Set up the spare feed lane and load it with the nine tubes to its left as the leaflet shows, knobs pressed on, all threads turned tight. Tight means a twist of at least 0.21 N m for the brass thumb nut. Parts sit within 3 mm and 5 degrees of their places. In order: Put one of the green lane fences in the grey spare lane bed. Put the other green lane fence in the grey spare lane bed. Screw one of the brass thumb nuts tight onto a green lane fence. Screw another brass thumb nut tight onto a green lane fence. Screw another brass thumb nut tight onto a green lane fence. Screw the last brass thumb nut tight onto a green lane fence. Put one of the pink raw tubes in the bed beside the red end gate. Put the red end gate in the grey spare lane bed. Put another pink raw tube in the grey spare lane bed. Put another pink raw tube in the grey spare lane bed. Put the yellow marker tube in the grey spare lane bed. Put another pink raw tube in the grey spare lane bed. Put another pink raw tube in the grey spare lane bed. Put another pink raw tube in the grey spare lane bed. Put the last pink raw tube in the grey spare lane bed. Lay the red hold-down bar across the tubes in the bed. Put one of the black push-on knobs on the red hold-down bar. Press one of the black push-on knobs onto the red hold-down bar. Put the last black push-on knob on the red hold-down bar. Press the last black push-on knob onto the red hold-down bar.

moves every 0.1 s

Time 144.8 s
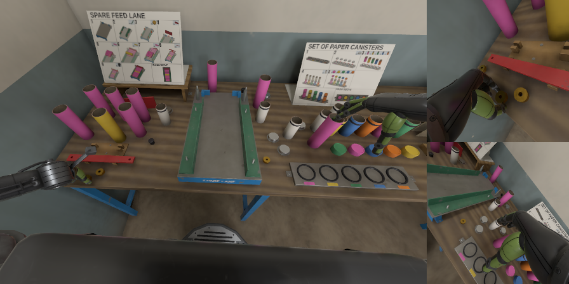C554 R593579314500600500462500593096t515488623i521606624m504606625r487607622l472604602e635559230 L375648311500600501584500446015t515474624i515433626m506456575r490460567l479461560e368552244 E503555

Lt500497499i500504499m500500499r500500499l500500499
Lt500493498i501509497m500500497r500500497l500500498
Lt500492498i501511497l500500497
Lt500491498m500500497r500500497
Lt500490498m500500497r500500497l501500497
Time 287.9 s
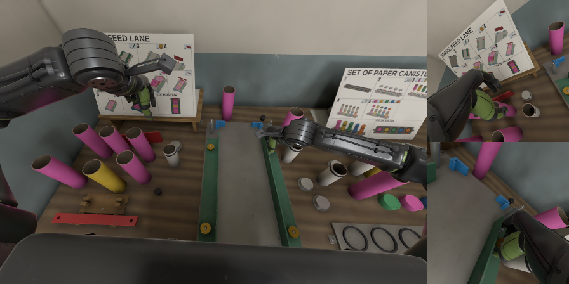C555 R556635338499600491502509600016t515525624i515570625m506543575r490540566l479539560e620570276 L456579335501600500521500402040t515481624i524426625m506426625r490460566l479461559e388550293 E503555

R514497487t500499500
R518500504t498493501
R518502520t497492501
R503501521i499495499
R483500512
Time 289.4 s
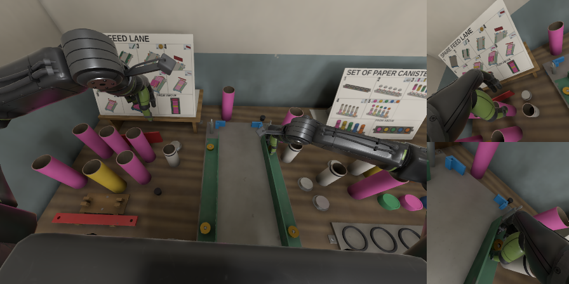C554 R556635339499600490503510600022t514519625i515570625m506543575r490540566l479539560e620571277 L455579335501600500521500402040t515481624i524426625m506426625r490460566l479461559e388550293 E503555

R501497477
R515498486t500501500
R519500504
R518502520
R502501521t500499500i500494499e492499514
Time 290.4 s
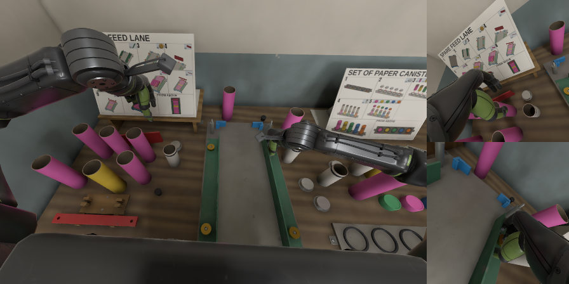C555 R557635334500600491503509600017t515525624i515570625m506543575r490540566l479539560e622570273 L456579335501600500521499402040t515481624i524426625m506426625r490460566l479461559e388550292 E503555

R519500504
R518502520i499495499
R502501522i499494499
R482500512i499498500e487502520
R477498496e491503513
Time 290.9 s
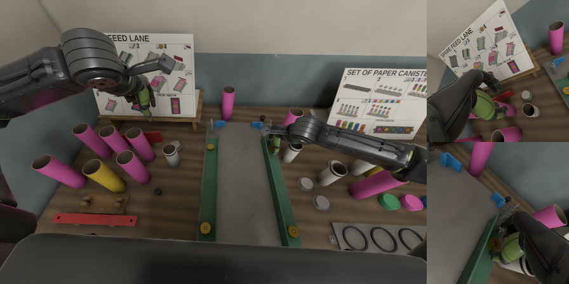C554 R560635340500600490503510599026t511515625i515570625m506543575r490540566l479539560e620570276 L455579335501600500521500402040t515481624i524426625m506426625r490460566l479461559e387550293 E503555

R485497480t506512499e501502498
R501497477
R515498486t500501500
R519500503
R518502520i500495499
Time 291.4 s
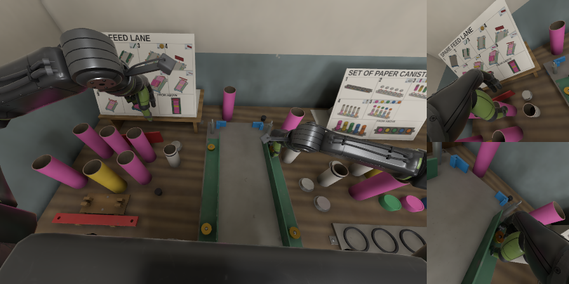C555 R559634334499600491502509600019t515525624i515575626m506543575r490540566l479539560e624569272 L456579334501600500521500402040t515481624i524426625m506426625r490460566l479461559e388550292 E503555

R502502522i500494499
R482500512i500499500
R478498496
R485497480t506512499
R501497477
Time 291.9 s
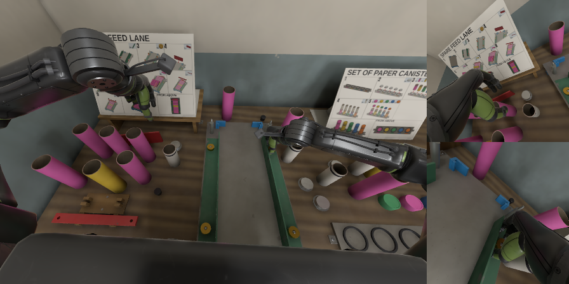C555 R556635338499600491503509600020t514522625i515570626m506543575r490540566l479539560e620571276 L456579335501600500521500402040t515481624i524426625m506426625r490460566l479461559e388550293 E503555

R515498486t501501500
R519499504
R518502520e499495504
R502502522i500494499e492499514
R482500512i500498499e487504519
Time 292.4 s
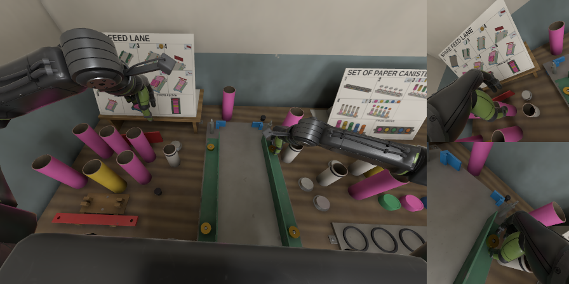C554 R561635340500600490503510599024t514517625i515570626m506543575r490540566l479539560e622569274 L455579335501600500521500402040t515481624i524426625m506426625r490460566l479461559e388550293 E503555

R477498496
R485497480t505512499i500501500
R501497477
R515497486t500501500
R518499504
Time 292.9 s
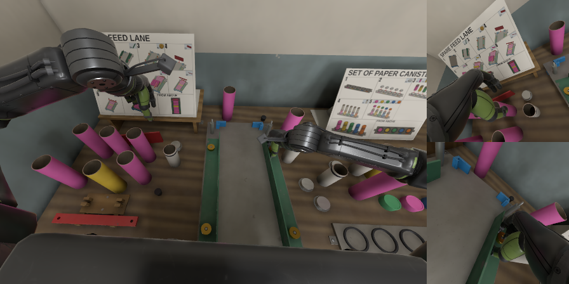C555 R558634333499600491502509600018t516526624i516575626m506543575r490540566l479539560e623569272 L456579334501600500521500402040t515481624i524426625m506426625r490460566l479461559e388550292 E503555

R518502520i499495499
R503502522i499493499
R482500512i500498500
R477498496
R485497480t505512499e501500499
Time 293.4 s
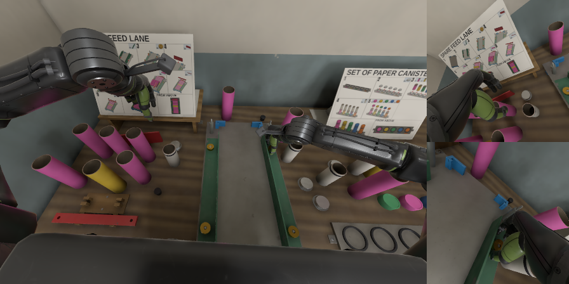C554 R556635339499600490503510600022t513519625i515570625m506543575r490540566l479539560e620571277 L455579335501600500521500402040t515481624i524426625m506426625r490460566l479461559e388550293 E503555

R501497477t503507499
R515497487t501501500
R518500504
R518502520t499498500
R503501521i499494499
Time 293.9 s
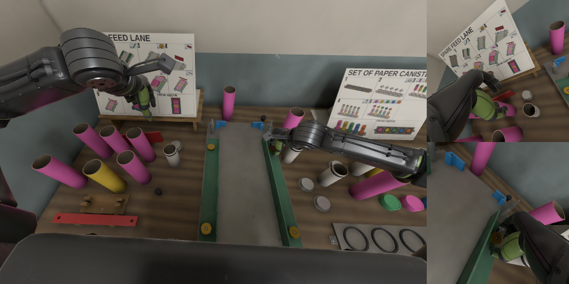C555 R562635337500600491503509600018t515523624i515571625m506543575r490540566l479539560e623569273 L456579334501600500521500402040t515481624i524426625m506426625r490460566l479461559e388550293 E503555

R482500512i500499500
R477498496t501507500
R485496480t505512500
R501497477
R515498486t501501500
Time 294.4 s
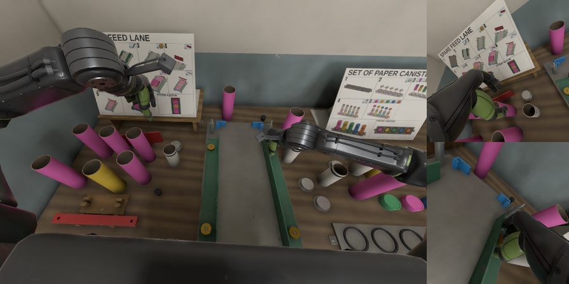C555 R556635335500600491503509600017t515525625i515570625m506543575r490540566l479539560e622570273 L456579335501600500521499402040t515481624i524426625m506426625r490460566l479461559e388550292 E503555

R519500504e506492493
R518502520t500498500i499495499
R511501522i499494499
Ri499498500
Rt500506499
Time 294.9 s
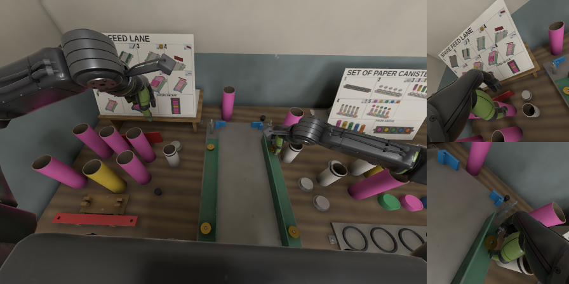C554 R563636340499600490503510599024t514517625i515569625m506543575r490540566l479539560e622569274 L455579335501600500521500402040t515481624i524426625m506426625r490460566l479461559e388550293 E503555

R499499502t501509499i500501500
Rt501510499
R491499502t501512498
R478498502t502513498
R475497493t506514498
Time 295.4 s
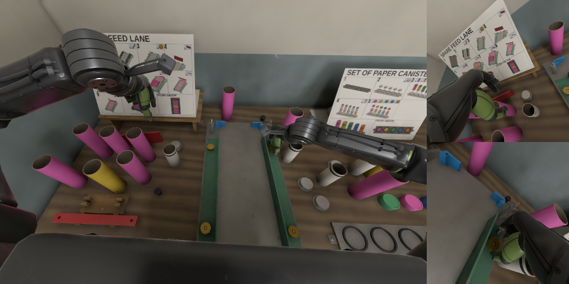C554 R559636340500599490503510599025t506516624i515570625m506543575r490540566l479539560e620570276 L455579335501600500521500402040t515481624i524426625m506426625r490460566l479461559e387551293 E503555

R483496480t510516498
R500496479t507514498
R514498486t501499501
R518499503t499493502i500499500
R518502520e500495503
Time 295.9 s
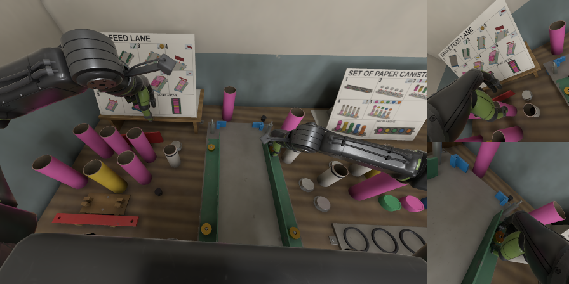C555 R560635334500600491502509600015t517528624i515575626m506543575r490540566l479539560e624569271 L456579334501600500521500402040t515481624i524426625m506426625r490460566l479461559e388550292 E503555

R503502522i499494499e492499514
R482500512t499500500i500498500e487504519
R477498496t501507499
R485496480t504511499
R501497477t502507499
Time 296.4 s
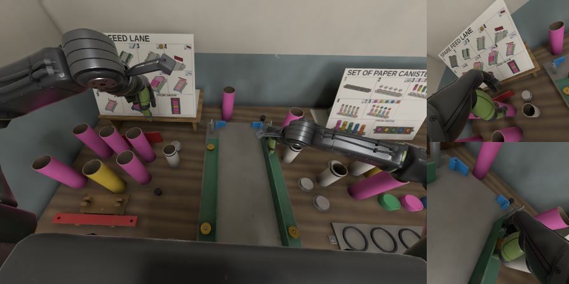C555 R556635336500600490503510600018t515523624i515570626m506543575r490540566l479539560e621570276 L456579335501600500521500402040t515481624i524426625m506426625r490460566l479461559e388550292 E503555

R515498486t501501500
R518500504t500499500i499500500
R518502520i499496499
R503501521i500494499
R482500512i500498499
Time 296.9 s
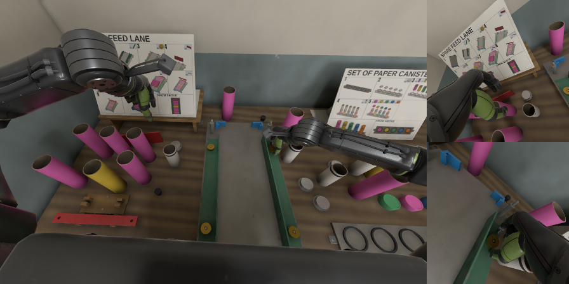C555 R562636339500600490503510599022t515520625i515571626m506543575r490540566l479539560e622569274 L456579335501600500521500402040t515481624i524426625m506426625r490460566l479461559e388550293 E503555

R477498496t502507500
R485497480t506512499i500501500
R501497477
R515498486t500501500e511492486
R519499504
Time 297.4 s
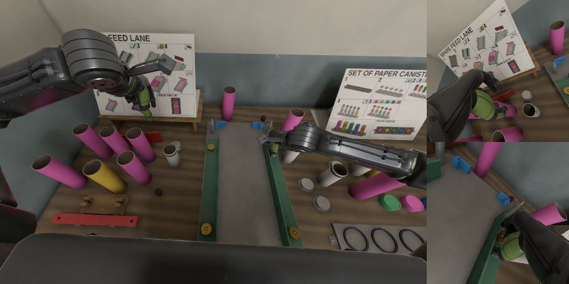C555 R558635333499600491502509600018t516526624i516574626m506543575r490540566l479539560e623569272 L456579334501600500521500402040t515481624i524426625m506426625r490460566l479461559e388550292 E503555

R518502520i499495499
R502502522i499494499
R482500512i500498500
R478497496
R485496480t505511499
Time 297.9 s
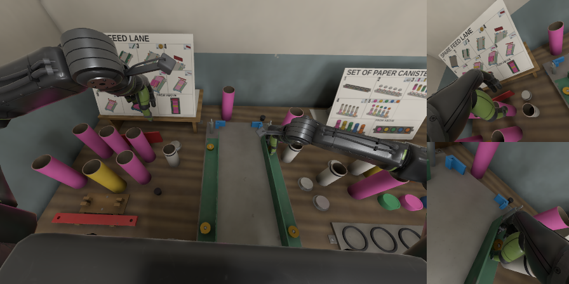C554 R557636340499600490502510599025t512516625i515570625m506543575r490540566l479539560e620570277 L455579335501600500521500402040t515481624i524426625m506426625r490460566l479461559e387550293 E503555

R501497478
R515498486t501501500
R518500503t500499500
R518502520e499495504
R503501522i499494499e492498514
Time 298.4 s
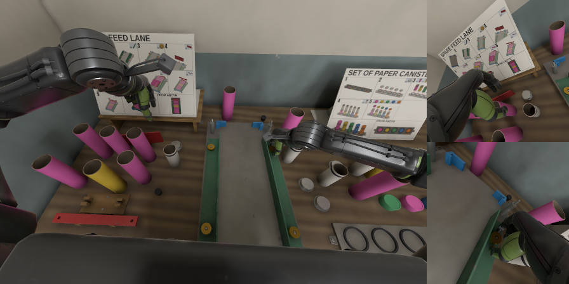C555 R562635337500600491503509600018t515523624i515571625m506543575r490540566l479539560e623569273 L456579334501600500521500402040t515481624i524426625m506426625r490460566l479461559e388550293 E503555

R482500512i499499500
R477498496t502508499
R485497480t505512499
R501497477
R515498486t500501500
